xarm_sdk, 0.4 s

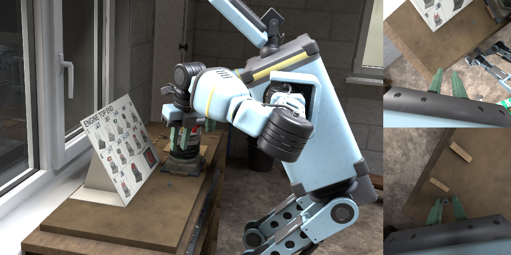R 383 -550 37, -1 0 -100, 67 75 -1, 25. L 349 390 270, 12 -14 -98, -77 -64 0, 22. Base. Camera 128 1473 665, 16 -94 -29, -98 -19 7
right.set_servo_cartesian([383.4, -549.8, 37.0, -179.6, -0.2, 138.2])
right.set_gripper_position(193)
left.set_servo_cartesian([349.5, 390.2, 270.4, -179.8, -10.5, -50.1])
left.set_gripper_position(170)
base.move(0.0, 0.0, 0.0)

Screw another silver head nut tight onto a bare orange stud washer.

right.set_servo_cartesian([382.7, -549.6, 36.6, -179.7, -0.2, 138.1])
right.set_gripper_position(0)
left.set_servo_cartesian([349.3, 390.2, 270.5, -179.8, -10.5, -50.1])
base.move(0.1, 0.0, 0.0)
